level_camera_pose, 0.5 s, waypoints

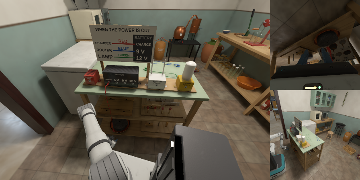R -207 1068 506, 26 71 65, -85 -15 50, 46. Base. Head -75 40. Camera 1369, 0 64 77, 100 0 0
R448767377526571565415485550046 B500500500 E500500

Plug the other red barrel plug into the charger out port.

R436767379519570569404498529046 E501500
